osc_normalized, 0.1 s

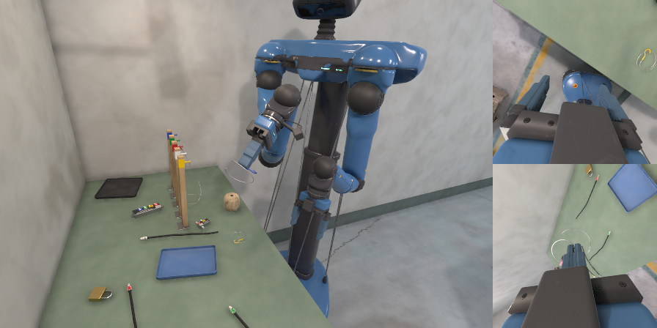R 553 122 428, 71 1 -70, -66 -34 -67, 2. L 328 217 149, 22 0 -98, 0 -100 0, 94. Base. Camera 987 540 700, -66 -63 -42, -71 71 5

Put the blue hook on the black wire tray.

[0.049, -0.139, 0.090, -0.065, -0.066, 0.074, 1.00, 0.000, 0.000, 0.000, 0.000, 0.000, 0.000, -1.00, 0.000, 0.000, 0.000]
